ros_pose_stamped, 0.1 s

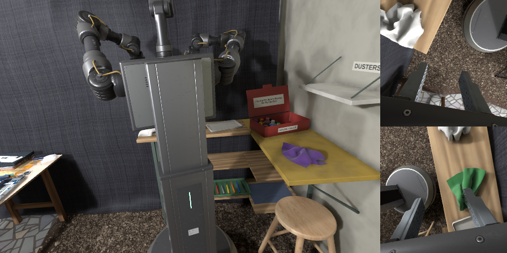R 487 -159 345, 4 35 -93, 97 -23 -5, 60. L 455 116 332, 0 0 -100, -100 1 0, 49. Base. Camera -802 112 548, 91 -20 -36, -25 -97 -8
right_pose: {position: {x: 0.4871, y: -0.1586, z: 0.3450}, orientation: {x: -0.776, y: -0.605, z: -0.125, w: 0.130}}
right_gripper: {position: 0.0604}
left_pose: {position: {x: 0.4551, y: 0.1157, z: 0.3325}, orientation: {x: -0.705, y: 0.709, z: 0.000, w: 0.002}}
left_gripper: {position: 0.0491}
base: {forward: 0.0000, left: 0.0000, turn_left: 0.000}

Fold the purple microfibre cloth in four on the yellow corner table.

right_pose: {position: {x: 0.4748, y: -0.1377, z: 0.3473}, orientation: {x: -0.746, y: -0.655, z: -0.082, w: 0.088}}
left_pose: {position: {x: 0.4552, y: 0.1154, z: 0.3329}, orientation: {x: -0.705, y: 0.709, z: -0.001, w: 0.002}}
base: {forward: 0.0000, left: 0.0002, turn_left: 0.000}
